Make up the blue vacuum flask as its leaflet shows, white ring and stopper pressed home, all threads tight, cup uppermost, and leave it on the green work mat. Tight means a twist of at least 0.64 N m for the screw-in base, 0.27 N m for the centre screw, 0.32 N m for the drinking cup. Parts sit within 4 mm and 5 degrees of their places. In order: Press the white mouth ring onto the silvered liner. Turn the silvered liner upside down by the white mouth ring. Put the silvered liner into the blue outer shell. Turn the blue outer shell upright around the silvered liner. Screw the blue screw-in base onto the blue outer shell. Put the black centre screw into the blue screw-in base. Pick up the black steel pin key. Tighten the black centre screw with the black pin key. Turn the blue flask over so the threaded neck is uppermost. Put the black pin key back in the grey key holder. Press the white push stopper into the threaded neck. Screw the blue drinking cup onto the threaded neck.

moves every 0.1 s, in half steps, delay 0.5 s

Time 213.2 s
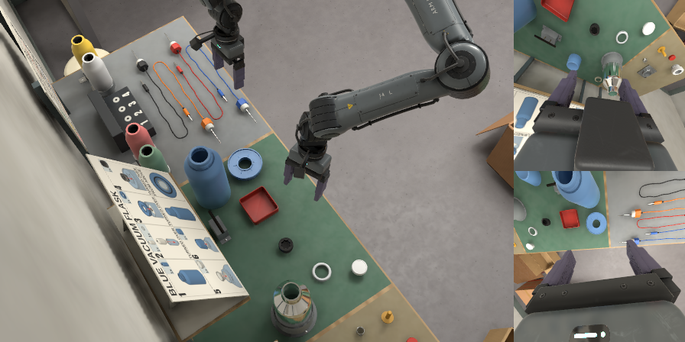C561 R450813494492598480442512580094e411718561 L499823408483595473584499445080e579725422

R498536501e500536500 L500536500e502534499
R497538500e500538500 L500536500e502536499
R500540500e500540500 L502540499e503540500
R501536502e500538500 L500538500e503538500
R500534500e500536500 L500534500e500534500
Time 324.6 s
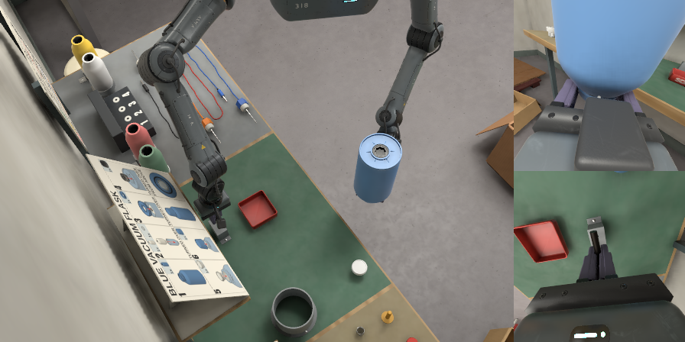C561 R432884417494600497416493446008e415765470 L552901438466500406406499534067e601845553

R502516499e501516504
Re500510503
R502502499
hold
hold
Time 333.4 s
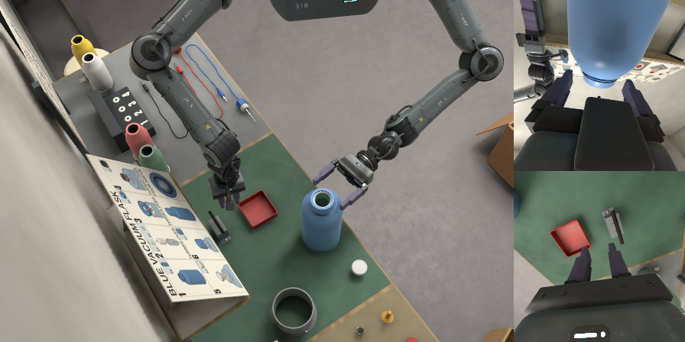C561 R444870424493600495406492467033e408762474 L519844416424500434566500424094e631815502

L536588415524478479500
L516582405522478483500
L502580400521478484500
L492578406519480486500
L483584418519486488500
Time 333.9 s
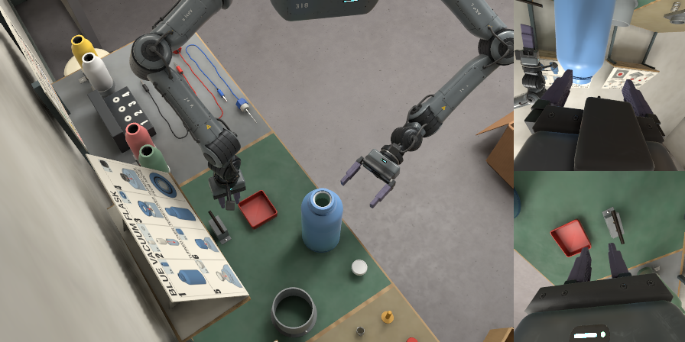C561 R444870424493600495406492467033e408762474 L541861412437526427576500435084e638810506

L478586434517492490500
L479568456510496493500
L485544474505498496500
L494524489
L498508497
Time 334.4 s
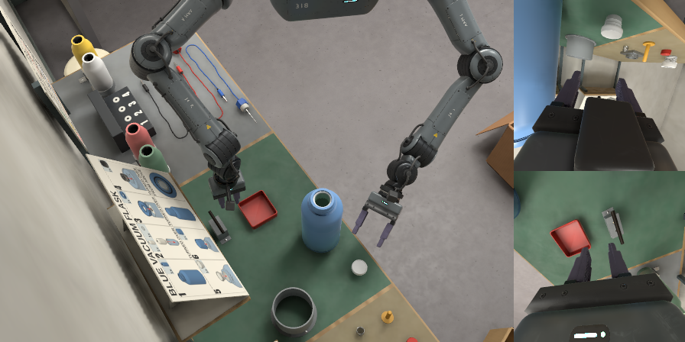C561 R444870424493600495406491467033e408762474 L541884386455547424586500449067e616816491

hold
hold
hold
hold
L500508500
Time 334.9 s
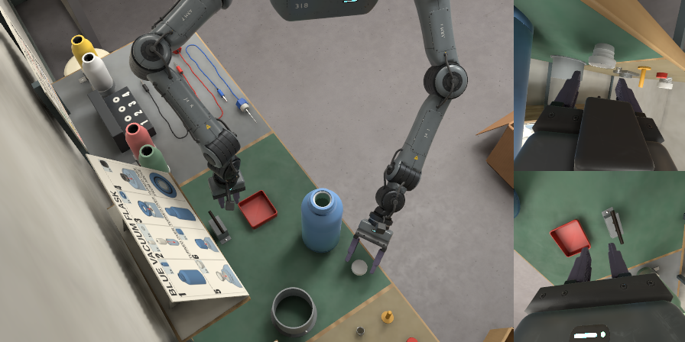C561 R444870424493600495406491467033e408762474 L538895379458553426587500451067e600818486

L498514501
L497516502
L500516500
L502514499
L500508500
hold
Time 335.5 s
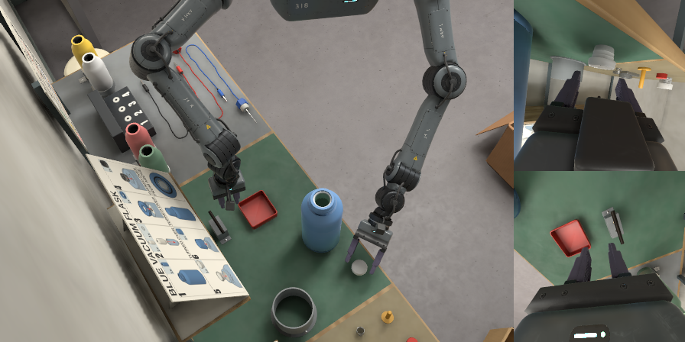C561 R444870424493600495406492467033e408762474 L538897379458553426587500451067e598818486

hold
L502500499500500500470
hold
hold
hold
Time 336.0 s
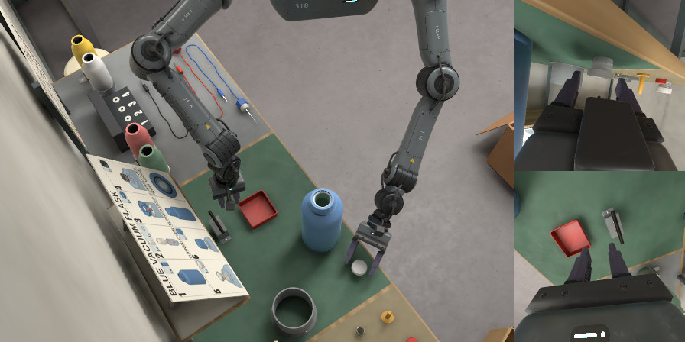C561 R444870424493600495406491467033e408762474 L538900380458553426587500451067e595819486

hold
hold
hold
hold
L500484500500500500492
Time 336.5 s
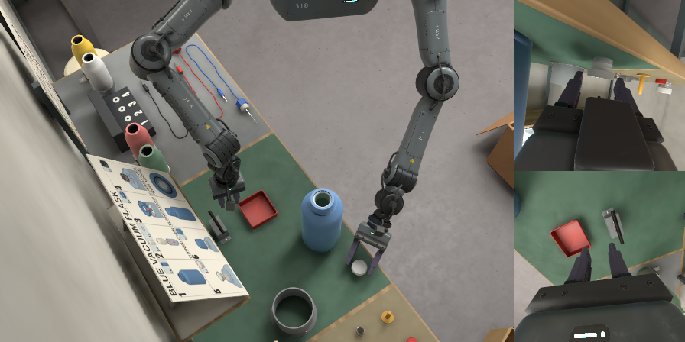C561 R444870424493600495406492467033e408762474 L538900379458553426587500451045e595819486

L500466500500502500500
L503436500502504499500
L504410502503508498500
L504394505505512496500
L500388507504514499500
L490384507498512504500
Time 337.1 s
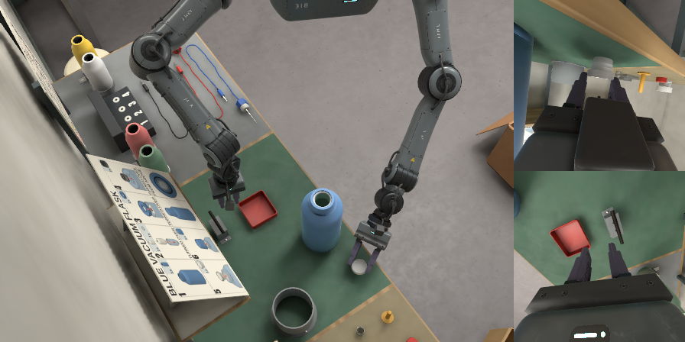C561 R444870424493600495406492467033e408762474 L538896380458553426587500450044e599818486

L484384505492508506500
L476384505490506507500
L473384508489504508500
L466390521490504507500
L457400535494506505500
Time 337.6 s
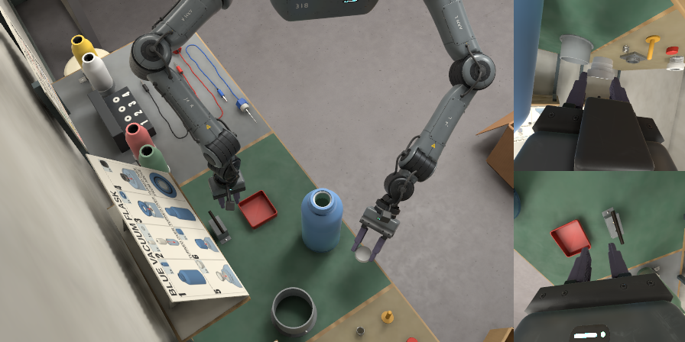C561 R444870424493600495406492467033e408762474 L538864381451553431581500442044e618805484

L446416551498510501500
L439436569503510498500
L433460581508512494500e496478485
L433484583510512493500
R500500500 L448506564508510494500
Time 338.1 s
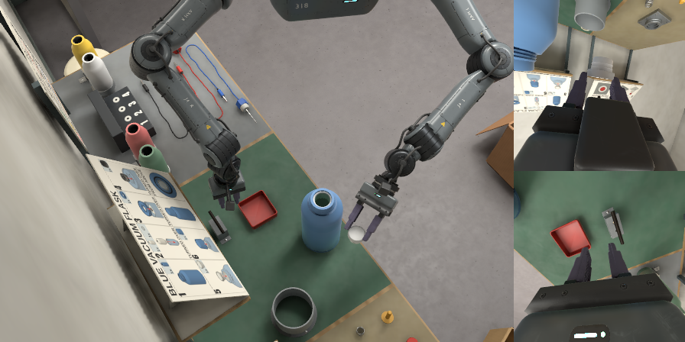C561 R444870424493600495406492467033e408762474 L528834387445545430578499438044e626797484

L465522544506506495500
L482520523503504498500
L494510509
L498504501
hold
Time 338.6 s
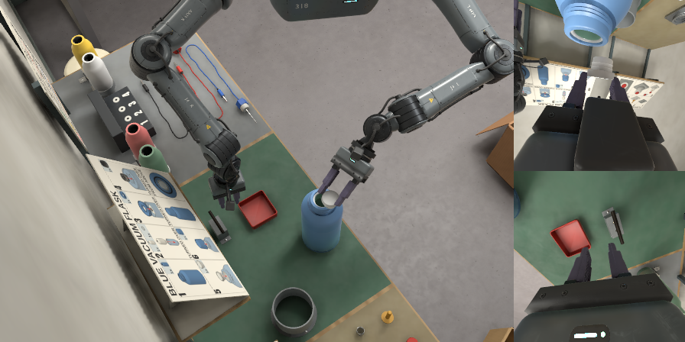C561 R444870424493600495406492467033e408763474 L513827406441551438572500431044e625794481

L500500500
hold
hold
hold
L500508500
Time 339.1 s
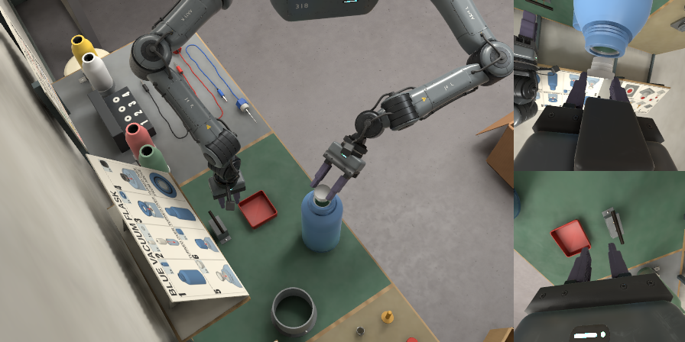C561 R444870424493600495406491467033e408763474 L510830409440553439571500430044e623795481

L500518500502500499500
L500528500
L499534498
L498528501
L500520503
L504518502
L504516502
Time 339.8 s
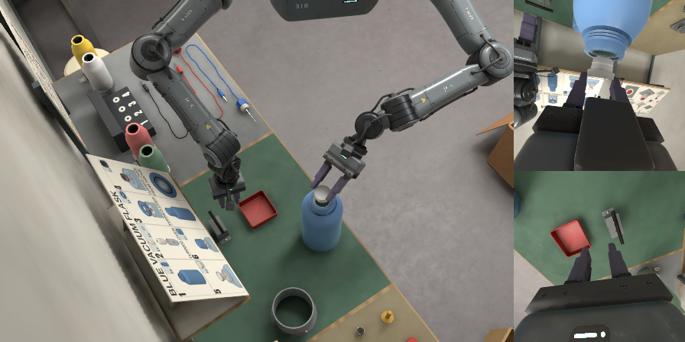C561 R444870424493600495406491467033e408763474 L511834409441553440571500430044e623796481

L505520504
L505518506500500497500
L504518505
hold
L501510502
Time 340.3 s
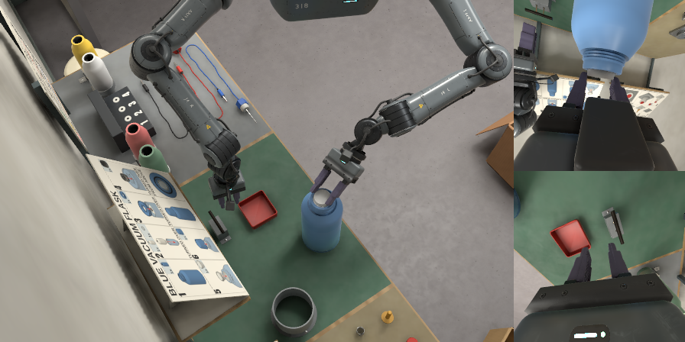C561 R444870424493600495406491467033e408763474 L511839409440552440571500430044e623799483

L500502500
L500498500
L499496498
hold
hold
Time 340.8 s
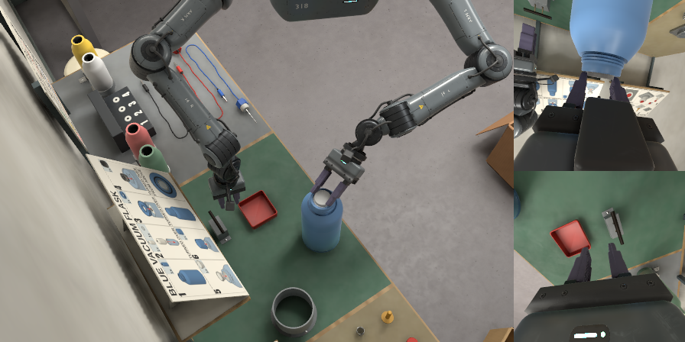C561 R444870423493600495406491467033e408763474 L511839409440552439571499430044e623799483

hold
L500496500500500500523
hold
hold
hold
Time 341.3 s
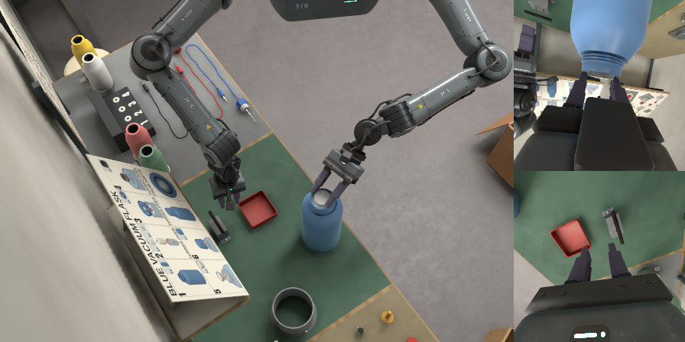C561 R444870424493600495406492467033e408763474 L511839409441554440571500430044e622799482

hold
hold
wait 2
L500492500
L500474500
R498506487490504500500 L502468499
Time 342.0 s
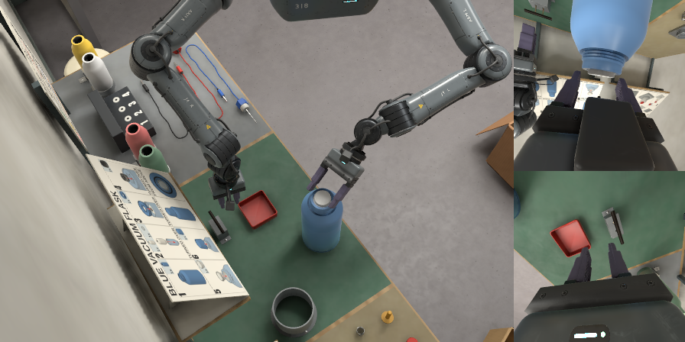C561 R444870424493600495406492467033e408763474 L510839409441553440571499430067e622798482

R495514464470510503500 L502474496
R493522448455518504540 L502484496500502503500
R493524440447520503540 L502492496
R494528429444524502540 L506498495
R494532419443528501540 L505496494498502501500
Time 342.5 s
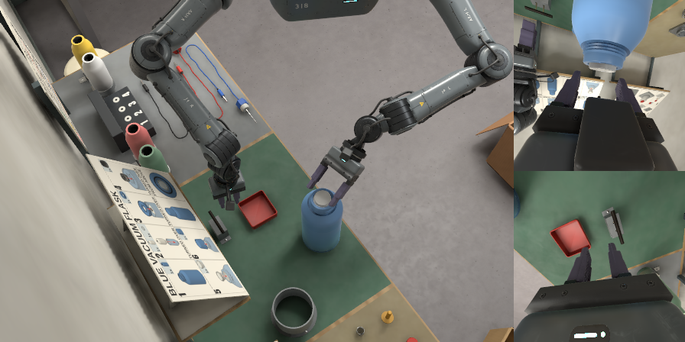C561 R444871421492599489405489470033e407763475 L511834409441553440571499430067e623796481

R496536408440536497540e531554484 L507496492
R497538397440544493540e555566473 L508494491501502502500
R489526393438546491528e568574474 L510492490500504503500
R478506398438546491500e570572480 L508492491500504503500
R471500419451538495500e566560485 L505494494
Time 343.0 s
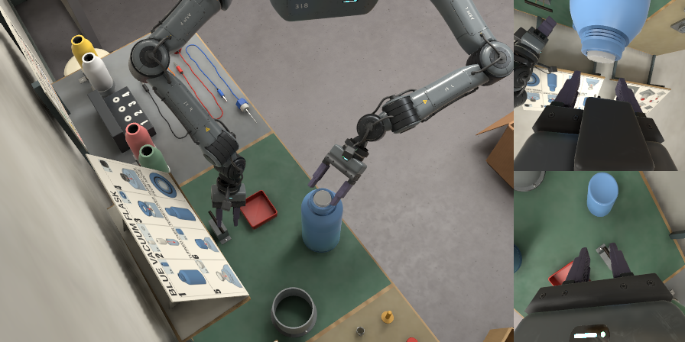C561 R442879401482582445402479501059e406772476 L512832407439552440570500428067e624795481

R474512442470522497500 L502496496
R482518463483510498500 L500498497498502501500
R494512485492504499500
R498504497 L500500500500500500500
L500500500
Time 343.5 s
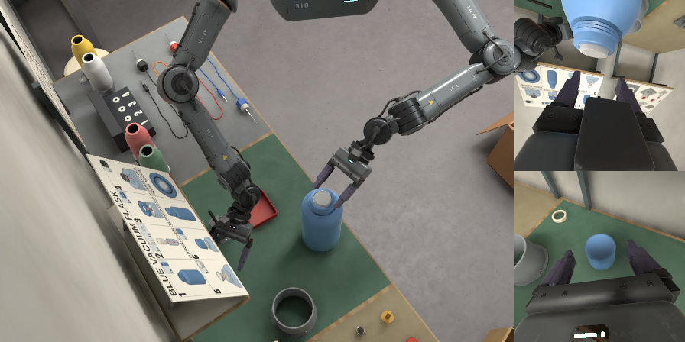C561 R438883377460551424410496544094e423790470 L514830405437551442568501427067e625794482

R499500498
hold
hold
hold
R497506500
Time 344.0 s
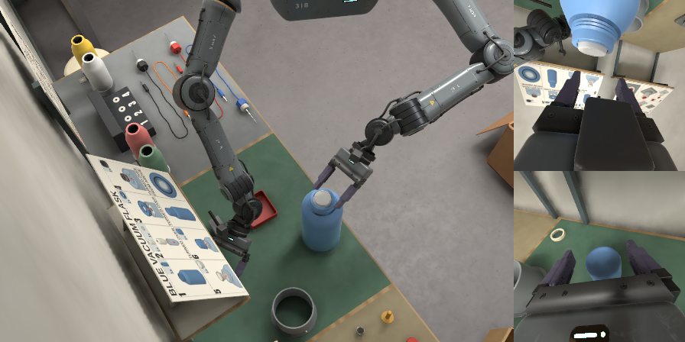C561 R435886372457546422412500548094e429795470 L514830405436550442568501427067e625794482

R497514500
R497528500
R500536500
R501530502
R501518502
hold
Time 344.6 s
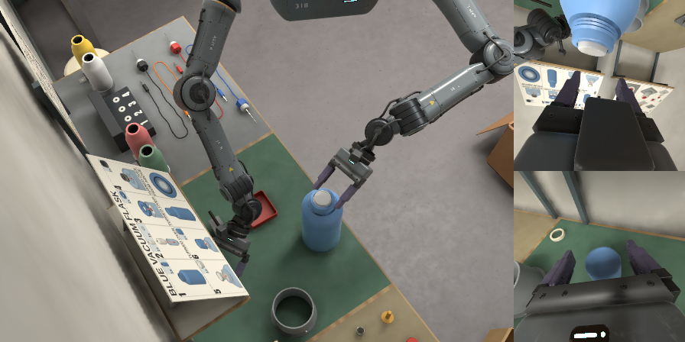C561 R435887372457545422412500548094e430796470 L514830405436550442568501427067e625794482

R498502501
R498502501500500500468
hold
hold
hold
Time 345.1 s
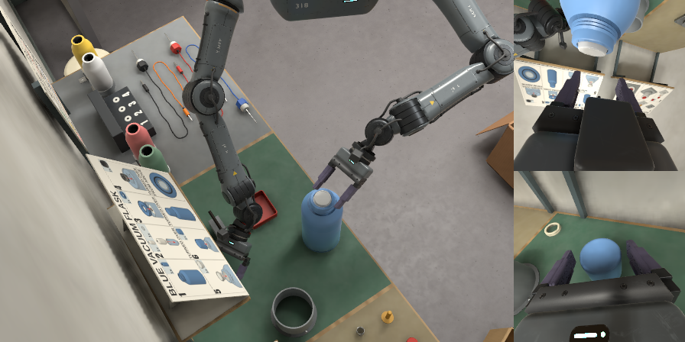C561 R435893372457545422412500548094e435801471 L514830405436550442568501427067e625794482

hold
hold
hold
hold
R500482500
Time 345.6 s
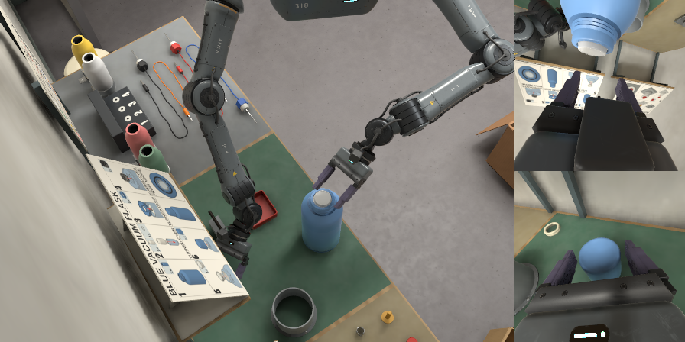C561 R435894372457545422412500548074e435801471 L514830405436550442568501427067e625794482

R506460501500498500500 L500500500502498503500
R525434506498490501500 L507496500513492518500
R553416520498478501500 L517490500527486535500
R581418534498466501500 L527488502541482551500
R599428541497456502500e456432501 L531486504554478562527
R603428537498450501500e449450516 L534492505567478565500
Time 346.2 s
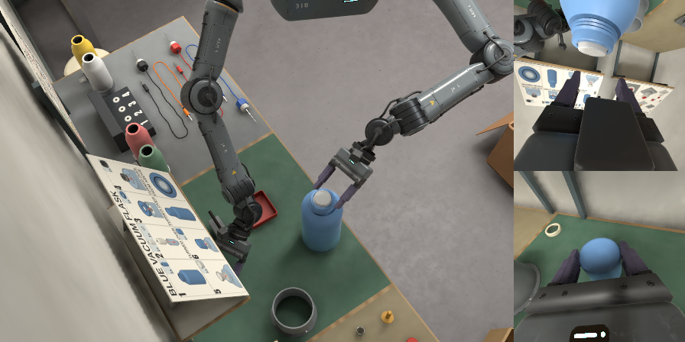C561 R436888373458545421412500547071e431798470 L514830405435550442569505427067e626794482

R597418529502446499500e442460523 L530500507575484563500
R588402514502442499500e433464538 L526508508582488558500
R581390501504438499500e441454535 L521514512587492552500
R574384494506438501500 L518520514590496542500
R569386495508438501500 L515526514592498536500
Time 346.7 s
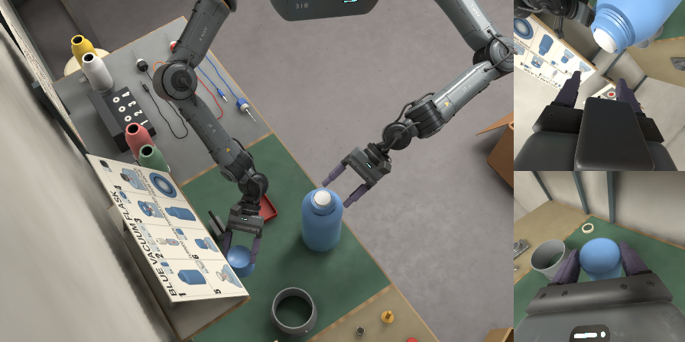C561 R460866382490545411401499511071e416779471 L522827406422539451559571461067e631801490

R570394507507436502500 L516526511594496532500
R577404525505436504500 L513530510596496528500
R585422549503436500500 L510528510594494524500
R591440567500436497500e504466499 L508526504591492521500
R594462584496438495500e511480492 L504526502588492521500
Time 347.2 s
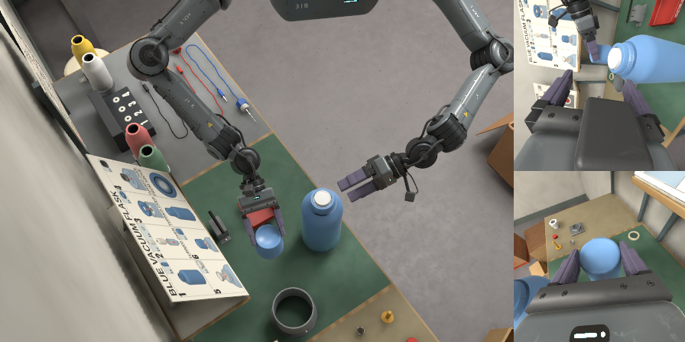C561 R481836383539549422411500455071e403764478 L527832409409533477522589540094e630806492

R592480591495442494500e513490490 L497522500580492520500
R571506577498456494500e515506486 L490520500561496514500
R547522552499470496500 L486514501539498508500
R525518526500484497500 L489506498520498503500
R510510510502492499500 L494506499508500501500
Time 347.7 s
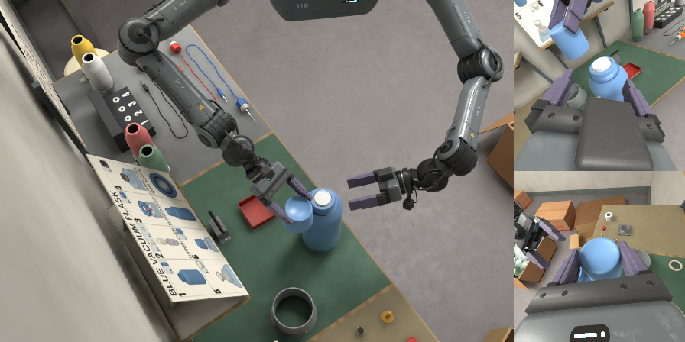C561 R503819398573549453447499416071e402753479 L530839411403524495503534594094e619808487

hold
R503500500 L500500500500500500500
hold
R500502500
hold
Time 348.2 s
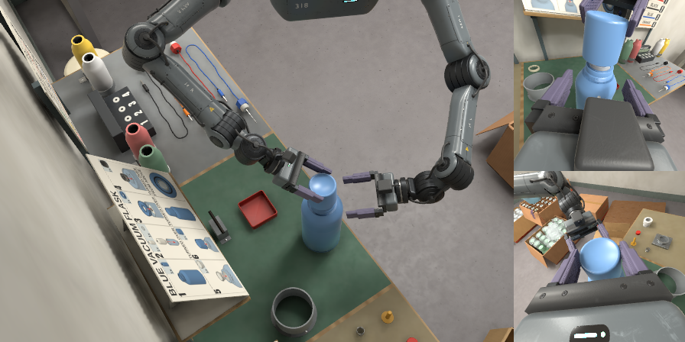C561 R514822410585546473470500405071e406755476 L527842411401517499499500600094e612808483

hold
R500506500 L489504498
R500514500 L478508497
R498524501 L472510499
R498528501 L469510499
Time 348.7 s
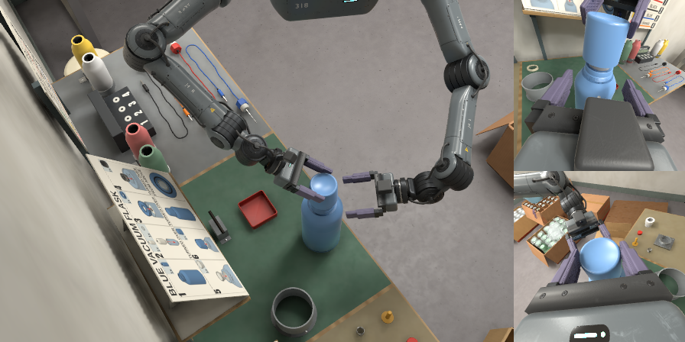C561 R514822410585546473470500405071e406755476 L527842411401517499499500600094e612808483

R500528500 L452512499
R500528500 L433512498
R499520498 L440510500
R500512500 L462508499
R501506502 L484508499
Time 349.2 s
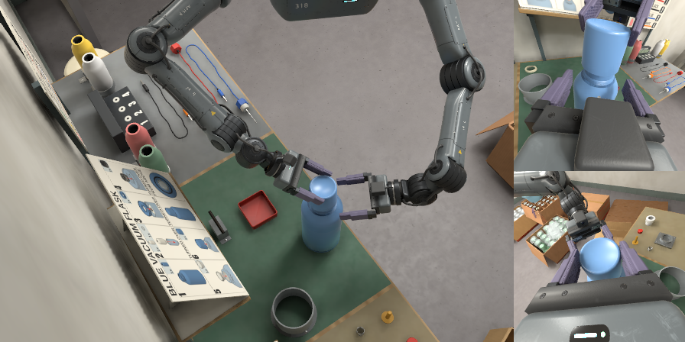C561 R514828410585546473470500405071e406758475 L520845411401517499499500600094e608809482

R500502500500500500521 L496506498500500500488
hold
hold
hold
hold
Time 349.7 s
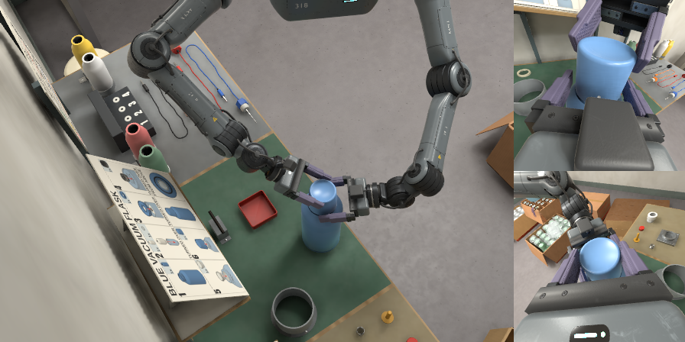C561 R514832410585546473470500405071e407761475 L509847411401517499499500600094e600810480

hold
R500500500501500504500
R500502500506500521500 L503504500499500498495
R500504500512500536500e524458485
R497506500513500543500 L502504499
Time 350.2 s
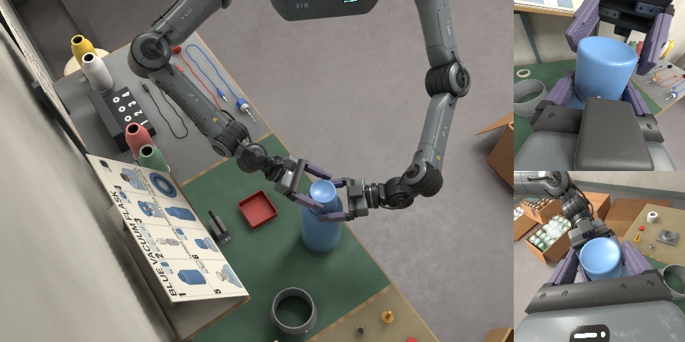C561 R514832410585546474470501405092e407761475 L509847411401517499499500600087e600810480

R497506502514500545500 L500504500502500499500
R497506502515502546500
R497506500515502546500 L503504500
R497506500515500546500
R496506501514500545500
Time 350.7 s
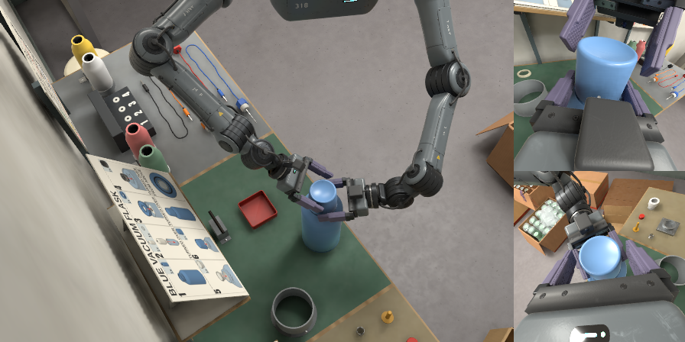C561 R514833410569569478470500405092e412753471 L508847411401517499499500600087e600810480

R497506502514500545500
R498506501515500546500
R500506500514500545500e619488488
R498504501512500539500
R500504503508500527500
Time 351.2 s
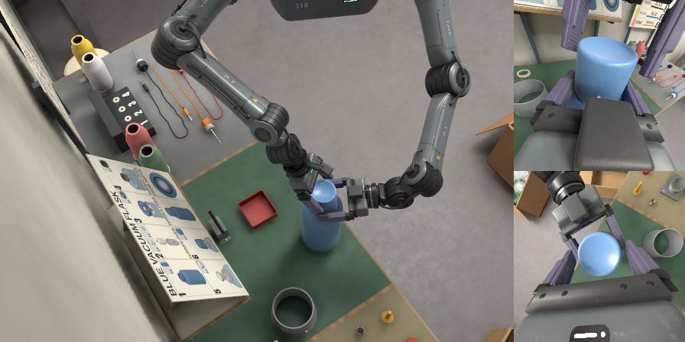C561 R513835410537592488469500405092e434738464 L509847411401517499499500600086e600810480

hold
R498502501501500504500
hold
hold
hold
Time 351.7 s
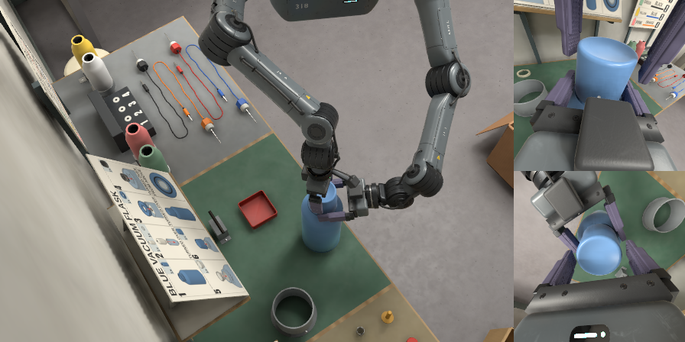C561 R512836411502600499469500405092e462735461 L509847411401517499499500600086e600810480

hold
R503500500502500499470
hold
R500502500
hold
hold
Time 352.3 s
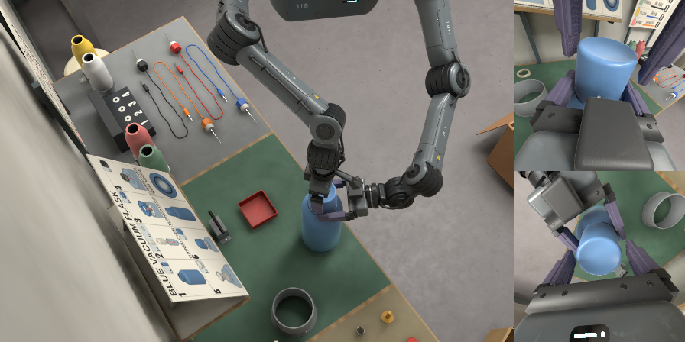C561 R512836411500600500469500405092e464735461 L509847411401517499499500600086e600810480

hold
R500500500500506500500
R500500500500542500500
R500500500500582500500
R500500500500598500500
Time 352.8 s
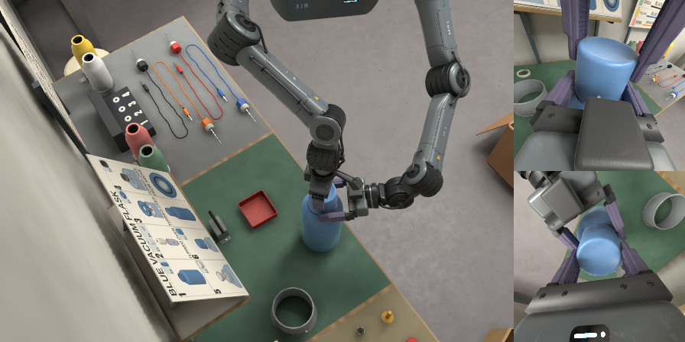C561 R512836411500600500469500405071e464735461 L509847411401517499499500600086e600810480

R500500500500600500500
R500500500500602500500
R500500500500602500500
R500500500502602499500
R500500500502600499500e496508498
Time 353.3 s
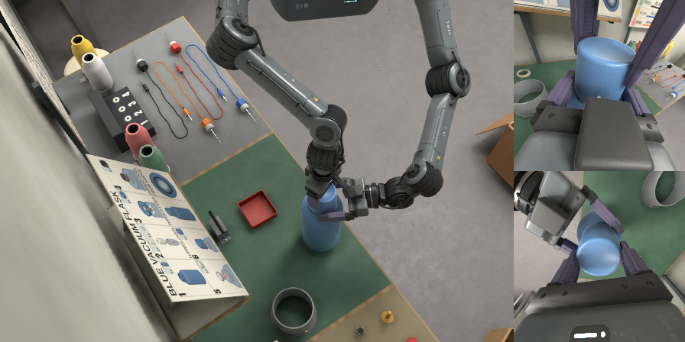C561 R512836411500600500419500441071e462739460 L509847411401517499499500600086e600810480

R501500502500600500500e503496500
R501500502500602500500e500500500
R500500500502602499500e500500500
R500500500502600499500e500500500
R501500502500602500500e500500500
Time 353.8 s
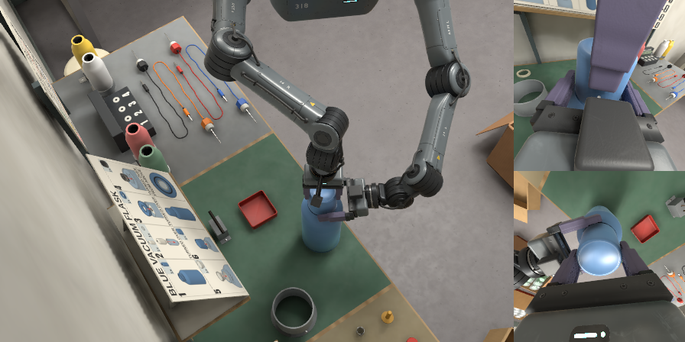C561 R512836411500600500403500524071e459745458 L508847411401517500499500600086e600810480

R501502502500602500500e500500500
R500502500502600499500e497502500
R500502500502600499500e500500500
R500502500500602500500e498498501
R501502502500602500500e497504500
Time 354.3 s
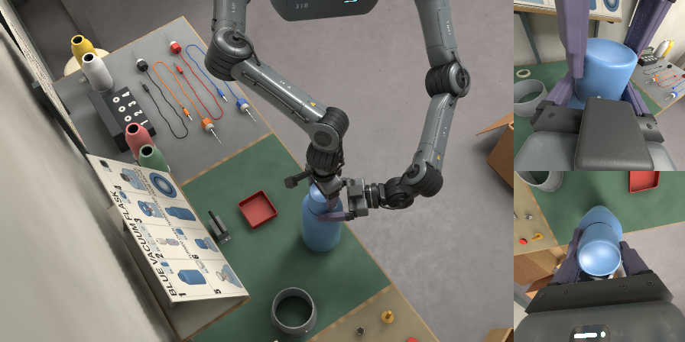C561 R512836411500600500466500594071e460745458 L509847411401517500500500600086e600810480

R500502500500602500500e497504500
R500502500502602499500e500500500
R500502500502602499500e500500500
R501502502500594500500
R501502502500558500500e497504500
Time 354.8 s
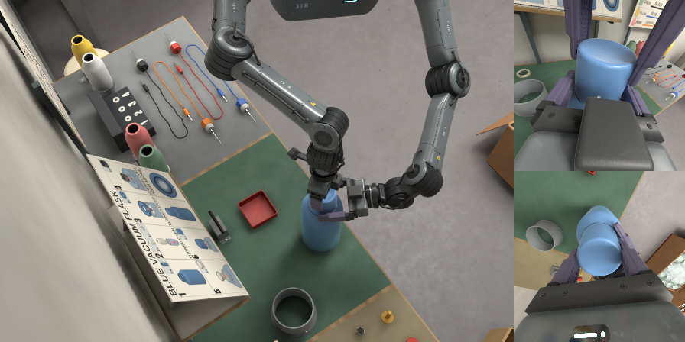C561 R512837411500600500566500575071e460746458 L509847411401517500500500600086e600810480

hold
hold
hold
R500500500502500499516
hold
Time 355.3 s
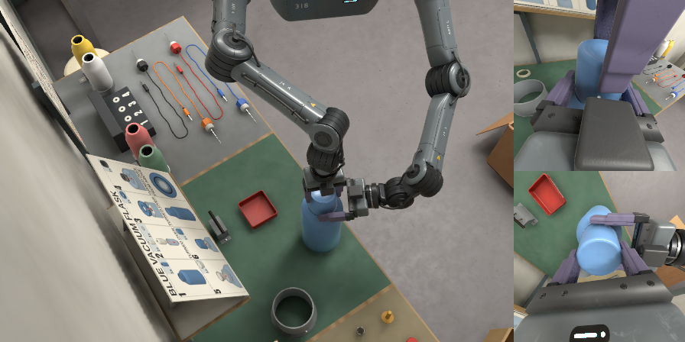C561 R512837411500600500599500511071e460746458 L509847411401517500500500600086e600810480

hold
hold
hold
hold
R501500502500478500500
R501500502500438500500
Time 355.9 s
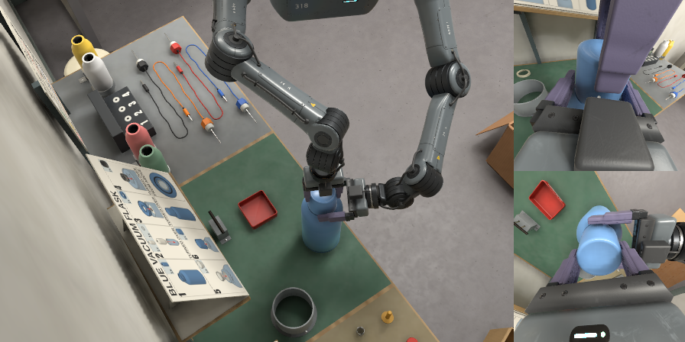C561 R512837411500600500600500510074e460746458 L509847411401517500500500600086e600810480

R500500500499410498500
R500500500499402498500
R498500501500402500500e512474506
R501500502498400501500
R500500500498402501500
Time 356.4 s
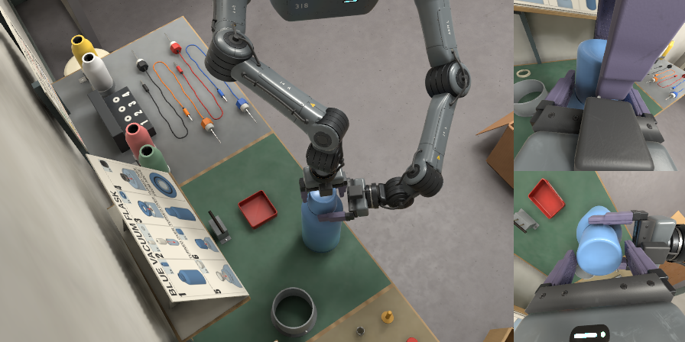C561 R512837411500600500597500523087e460745458 L509847411401517500500500600086e600810480

R500500500500402500500
R500500500500402500500e504492502
R498500501500402500500e500500500
R500502500500424500500
R500500500500466500500
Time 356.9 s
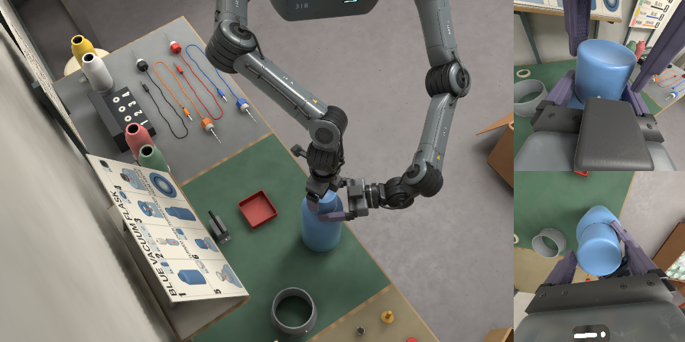C561 R512837411500600500537500593087e462738460 L509847411401517500500500600086e600810480

R500500500500492500500
hold
R501500502500502500474
hold
R500500500500500500500
